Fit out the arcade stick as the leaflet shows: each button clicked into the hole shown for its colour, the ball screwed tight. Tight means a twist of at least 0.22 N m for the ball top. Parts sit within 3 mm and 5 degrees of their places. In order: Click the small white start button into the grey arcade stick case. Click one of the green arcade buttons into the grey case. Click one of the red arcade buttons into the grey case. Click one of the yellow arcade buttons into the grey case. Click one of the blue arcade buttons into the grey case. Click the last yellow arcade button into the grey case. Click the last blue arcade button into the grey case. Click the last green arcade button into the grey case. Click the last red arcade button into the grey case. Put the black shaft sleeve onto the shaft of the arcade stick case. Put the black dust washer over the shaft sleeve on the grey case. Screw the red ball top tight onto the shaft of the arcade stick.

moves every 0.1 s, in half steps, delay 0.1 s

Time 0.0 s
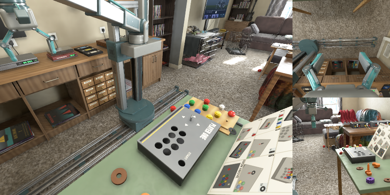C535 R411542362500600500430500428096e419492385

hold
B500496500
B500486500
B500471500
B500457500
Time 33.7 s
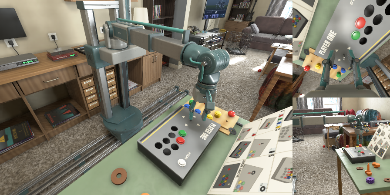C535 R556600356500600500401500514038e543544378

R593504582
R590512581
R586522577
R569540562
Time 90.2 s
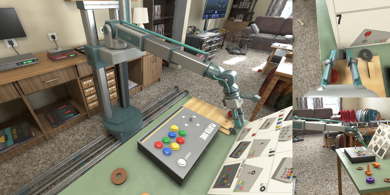C535 R618627373535585460424500434028e580575413

hold
hold
hold
hold
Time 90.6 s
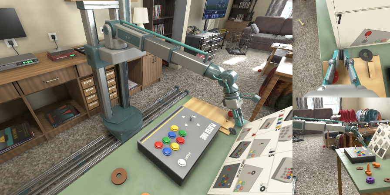C535 R618627373535585460424500434013e580575413

hold
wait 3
R500492500
R500484500502500502500
R498470500510490508500
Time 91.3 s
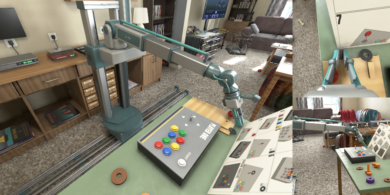C535 R618627373535585460424500434013e580575413

R498462500517480515500
R496454501520472521500
R494452503523470524500
R486448503521470527500
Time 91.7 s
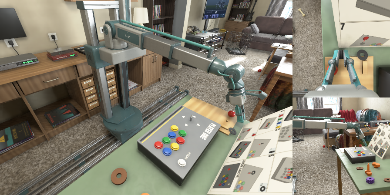C535 R617620373531591471433500426013e581567408

R480450500521470527500
R471454499519468527500
R463460499518468529500
R457466498516470530500
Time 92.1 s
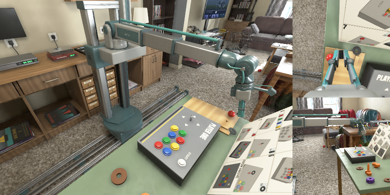C535 R613612374519597488448500415013e584556399

R453472497516470532500
R448478495514470532500
R448480495512470532500
R446482496510470533500
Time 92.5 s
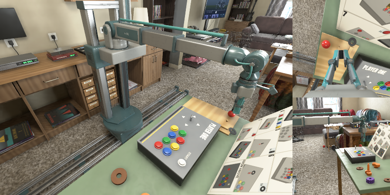C535 R605607373502600499464500407013e586550392

R446484496510470533500
R444486496508470533500
R444486494506470533500
R444486494504470534500
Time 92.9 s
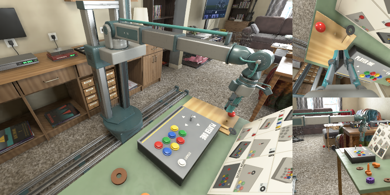C535 R595604372483598503482500402013e588548389

R446484494502470534500
R446486494502470534500
R444484494500468535500
R444484494498470535500
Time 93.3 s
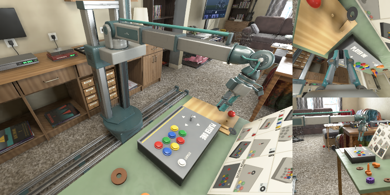C535 R586601371463593500501500400013e589548389

R444484494496470533500
R446484494494470534500
R446484494494468534500
R446484494492468532500
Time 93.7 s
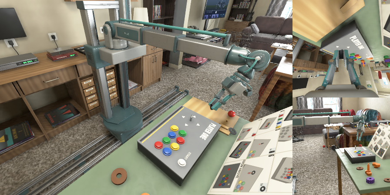C535 R576598370446583489519500402013e589550393

R446484492490470532500
R446486492487470531500
R446488492487470531500
R446494492486470531500
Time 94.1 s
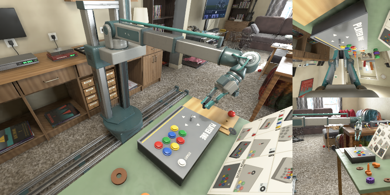C535 R566596369435571474537500407013e586554400

R448500492485470529500
R456508494486474525500
R467518496489480518500
R479526498492488512500
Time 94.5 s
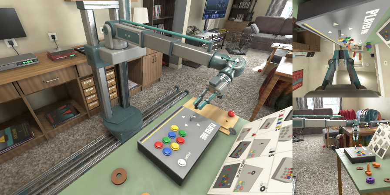C535 R557596368430557457552500415013e580561408

R489532498
R496526499
R498518500
hold
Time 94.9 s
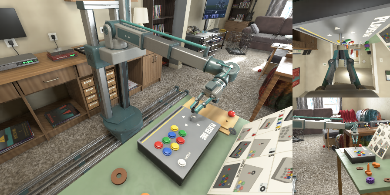C535 R555601367429553453555500417013e578568411

R500504500
hold
hold
hold
R500510500
